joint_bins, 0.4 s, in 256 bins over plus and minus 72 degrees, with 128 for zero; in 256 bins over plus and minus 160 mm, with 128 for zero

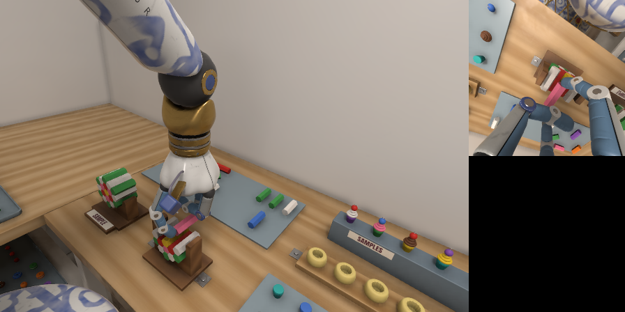R joints 6 3 1 132 0 44 -85, 368 -27 919, 1 0 -100, 17 99 0, 51, tips 0 29 102, 31 17 147, -31 18 147. Torso joints 481. Base. Camera 81 -240 1252, 79 39 -48, 47 -88 7

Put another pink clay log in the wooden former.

128 128 128 134 128 123 127 64 128 128 128 128 128 128 128 128 128 128 128 128 128
